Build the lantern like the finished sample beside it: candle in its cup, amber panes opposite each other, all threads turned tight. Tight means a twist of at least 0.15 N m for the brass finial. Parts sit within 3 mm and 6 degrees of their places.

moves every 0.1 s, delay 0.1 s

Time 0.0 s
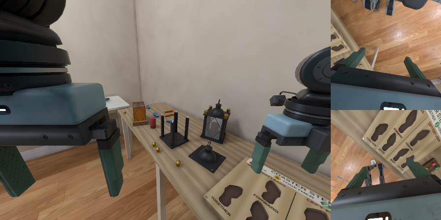C519 R567553298500600501600500500110e619498241 L469535274500600501400500500110e397508270 E500520

hold
R500498500 L500498500
R500493499e497490497 L500493499e502500505
R500486499e496481495 L500486499e504497507
R500480500501500500500e495475494 L500481499e504491506
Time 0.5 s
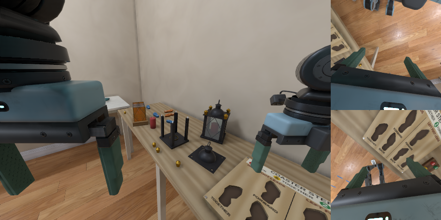C519 R567553298500600501600500500110e618497241 L469535275500600501400500501110e398510272 E500520

R500476500e495474495 L500477500e505487504
R500472500e495474495 L500473500501500500500e505484502
R500476500e496476496 L500476500e504483501
R500479500e496477497 L500479500e503483500
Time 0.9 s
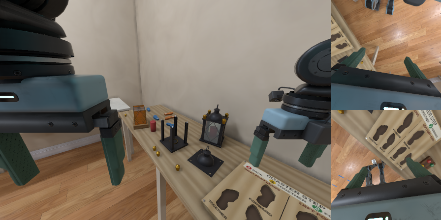C519 R567551301499600501600501500110e616495241 L469533277500600502400500500110e400512275 E500520

R500480500e497478497 L500480500e503483500
R500479500e497478497 L500479500e503483500
R500480500e497478497 L500480500e502483500
R500480500e498478498 L500480499e502482499
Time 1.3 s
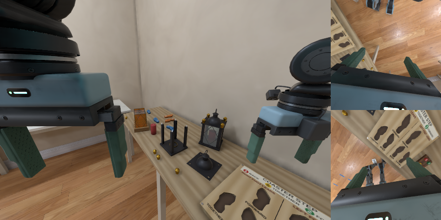C519 R567551303499600501600501500110e615495243 L469533280500600502400500500110e401515278 E500520

R500478500e498477497 L500478499e502481499
R500478500e497476497 L500478500e502481498
R500480500e497477497 L500480500e501482498
R500480500e497477497 L500480500e501482498
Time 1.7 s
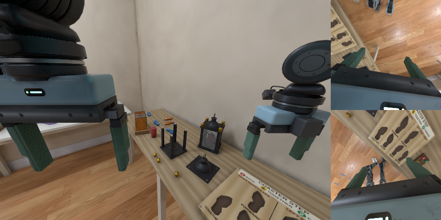C519 R567551306499600501600501500110e613494245 L469533282500600502400500500110e401516280 E500520

R500480500e497477497 L500480501e501482497
R500483500e497478498 L500483501e500482497
R500488501e497479500 L500488501e499484496
Re498486502 L500495502499500500500e498491498
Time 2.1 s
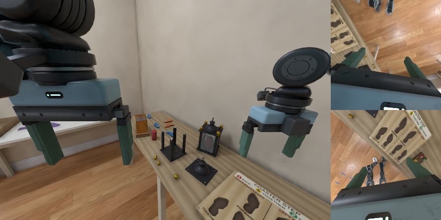C519 R567555312500600501600500500110e612496249 L469537288500600502400500500110e402520284 E500520

R500501501499500500500 L500501502
hold
hold
hold
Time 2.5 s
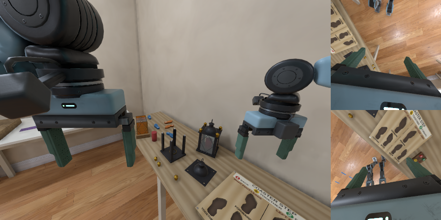C519 R567557312500600500600500500110e612495250 L469539289500600501400500500110e401520284 E500520

hold
B500501499
B502503496
B505506492
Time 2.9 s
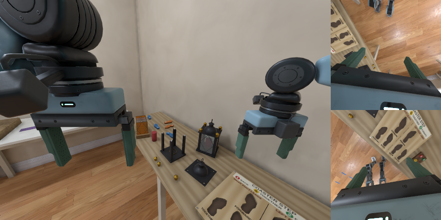C519 R567557312499600500600501500110e612495250 L469538289500600501400500500110e401520284 E500520

B507509488
B510512484
B512515480
B514518476
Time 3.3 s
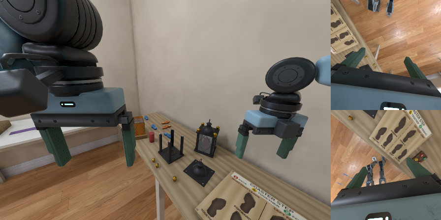C519 R567556312499600500600501500110e612495250 L469538289500600501400500501110e401520284 E500520

B516521472
B519524469
B521526466
B522528463
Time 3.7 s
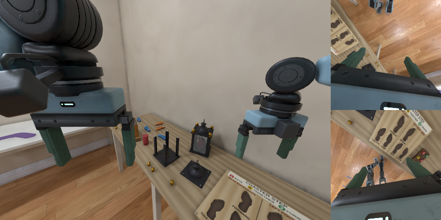C519 R567556312499600500600501500110e613495251 L469538289500600501400500500110e402520282 E500520

R500500501 B524530460
B526532457
B527533455
B528534453
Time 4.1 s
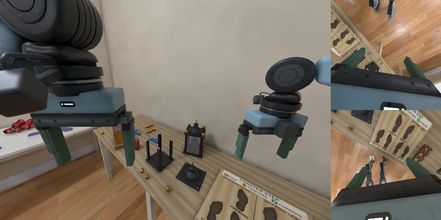C519 R567556312499600500600501500110e613495251 L469538289500600501400500500110e402520281 E500520

B529536451
B531537450
B531538449
B532538448
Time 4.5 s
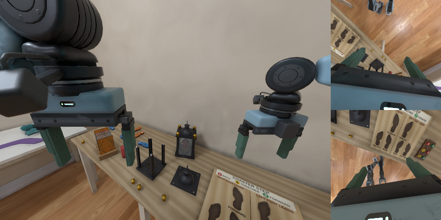C519 R567556312499600500600501500110e613495251 L469538289500600501400500500110e402520281 E500520

B532538448
B531538449
B531538449
B531538449
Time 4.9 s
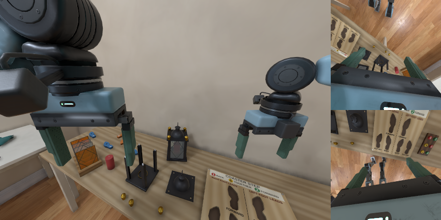C519 R567556312499600500600501500110e613495251 L469538289500600501400500501110e402520281 E500520

B530537450
B529535452
B528534453
B527533455
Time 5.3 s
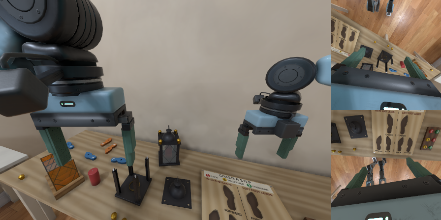C519 R567556312499600500600501500110e613495251 L469538289500600501400500501110e402520281 E500520

B526532458
B524530460
B522528463
B520525466
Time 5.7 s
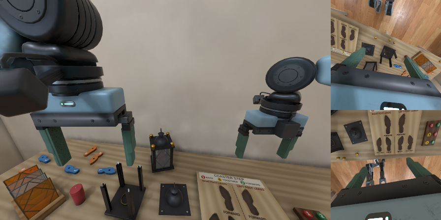C519 R567556312499600500600501500110e613495250 L469538289500600501400500500110e402520282 E500520

B518523470
B516520473
B514517477
B511515480
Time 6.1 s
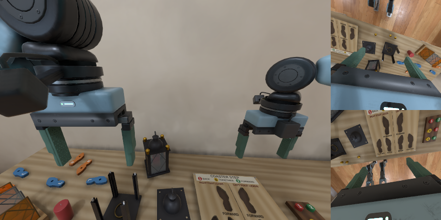C519 R567556312499600500600501500110e612495250 L469538289500600501400500501110e402520284 E500520

B509512484
B507509489
B504505493
hold
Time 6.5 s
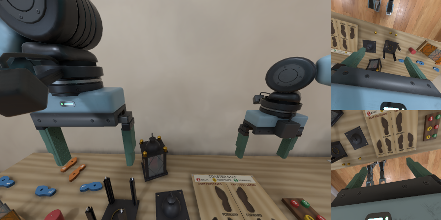C520 R567556312500600500600500500110e612495250 L469538289500600501400500501110e402520284 E500520

hold
hold
hold
hold
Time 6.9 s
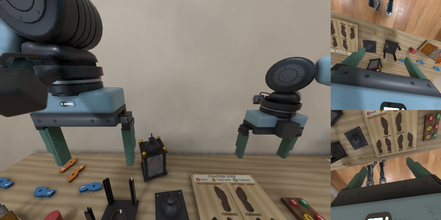C519 R567556312499600500600501500110e612495250 L469538289500600501400500500110e401520284 E500520

hold
hold
hold
E507506
E529525
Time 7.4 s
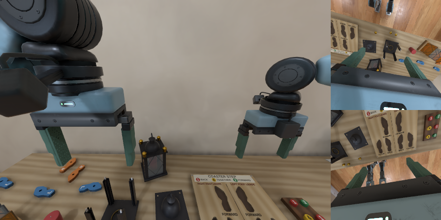C520 R568556311499600500600501499110e612495249 L470538289500600501400500502110e402520286 E501521

E557551
E579570
E581572
E561554
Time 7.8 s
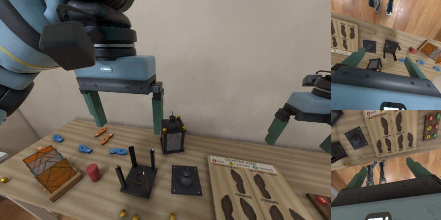C536 R590550289500600501595501469110e614489216 L490532297500600501405500532110e424514314 E518536

hold
hold
hold
hold
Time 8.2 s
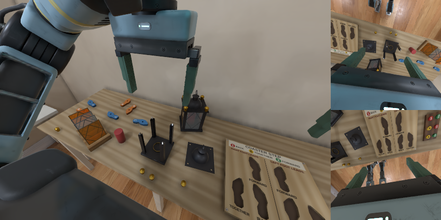C540 R595548282500600501592501461110e612487207 L496530298500600501408500539110e431512320 E523540

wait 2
L495507504500500500462e490500499
L489516510e478500497
L480527518e464503495
L473536524e455507493
